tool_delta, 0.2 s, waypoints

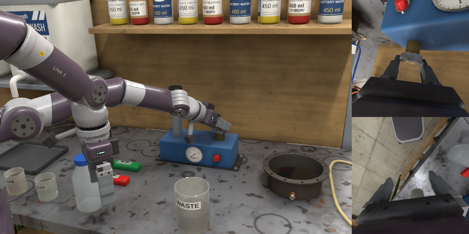R -187 428 677, 0 100 0, -42 0 91, 94. L 125 480 1119, 62 57 54, -66 0 75, 53. Camera 619, -2 37 93, 100 5 0

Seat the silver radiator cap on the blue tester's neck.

R500500500 L500500500500500500487
